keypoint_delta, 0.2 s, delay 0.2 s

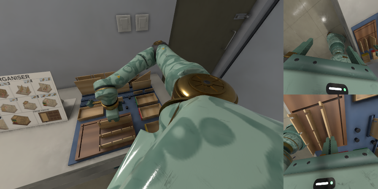R -133 447 256, -1 100 0, -27 -1 96, 3. L -396 182 -116, 0 100 0, 48 0 88, 110. Base. Head -62 46. Camera 543, 0 72 70, 100 0 0

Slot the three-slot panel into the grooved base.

R498491500502501505504501496 L500500500 B500500500
